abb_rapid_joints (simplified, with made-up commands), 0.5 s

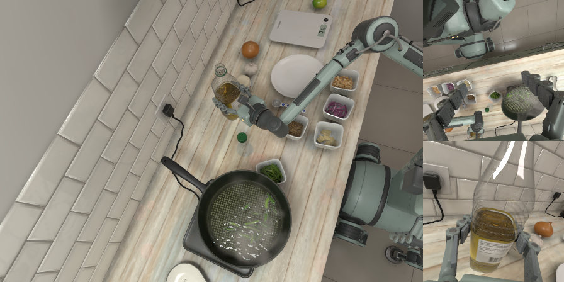R joints 121 5 -122 83 -131 82 108, 767 -51 117, 88 -40 -25, -41 -91 1, 75. L joints 9 147 44 94 -18 115 -137, 270 196 329, 0 0 -100, 0 100 0, 116. Torso joints 255. Camera 467 359 882, 33 -27 -91, -90 -38 -21
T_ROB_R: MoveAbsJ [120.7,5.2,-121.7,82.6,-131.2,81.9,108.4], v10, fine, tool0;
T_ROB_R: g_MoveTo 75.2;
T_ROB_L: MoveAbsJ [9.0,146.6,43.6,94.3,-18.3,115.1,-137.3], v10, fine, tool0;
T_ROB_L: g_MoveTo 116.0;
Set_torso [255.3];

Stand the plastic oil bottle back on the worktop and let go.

T_ROB_R: MoveAbsJ [120.6,5.4,-121.5,82.6,-131.0,81.8,108.4], v10, fine, tool0;
T_ROB_R: g_MoveTo 115.3;
